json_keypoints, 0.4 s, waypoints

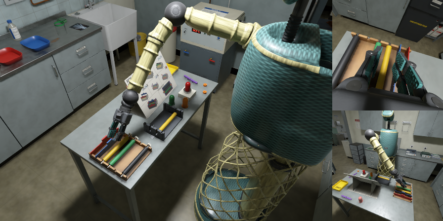R 717 344 142, 10 69 -71, 99 -15 0, 36. Base. Camera 134 951 1105, 30 -65 -70, -91 -42 0
{"arm": {"points": [704.4, 261.0, 227.3, 689.0, 348.3, 141.7, 744.6, 339.7, 141.4]}, "base": [0.0, 0.0, 0.000]}

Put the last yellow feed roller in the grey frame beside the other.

{"arm": {"points": [710.9, 270.3, 187.4, 696.3, 357.7, 101.8, 751.8, 348.8, 101.7]}, "base": [0.1, 0.0, 0.001]}
